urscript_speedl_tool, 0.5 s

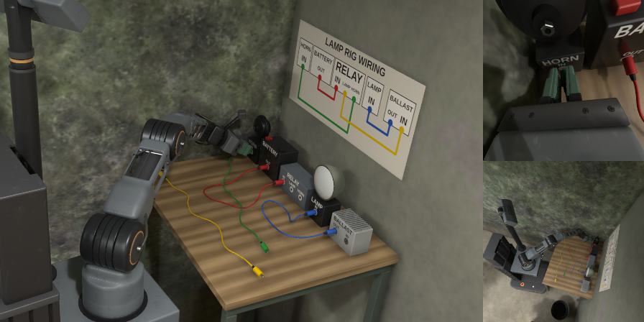R 99 902 1778, 77 50 39, 45 -1 -89, 12. Base. Camera 951, 5 47 88, 100 -10 0

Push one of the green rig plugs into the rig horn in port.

speedl(in_tool([0.012, 0.000, 0.019, 0.00, 0.01, -0.01]), a=5)
rq_move(255)
set_base([0.000, 0.000, 0.002])
